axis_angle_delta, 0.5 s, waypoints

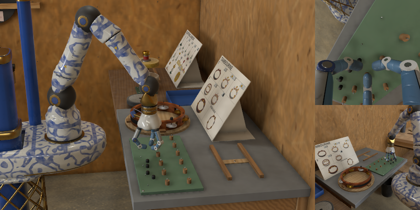R 377 -179 911, 1 0 -100, 100 5 1, 21, tips 0 -19 132, 16 9 132, -16 10 132. Base. Camera 71 -1758 1705, 19 91 -36, 98 -21 0

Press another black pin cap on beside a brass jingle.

position: -1.3 -2.2 -0.6; rotation: -0.33 0.19 -0.92 1.3; gripper: 2.1; thumb: 0.0 0.0 0.0; index: 0.0 0.0 0.0; middle: 0.0 0.0 0.0
base: 0.0 0.0 0.0
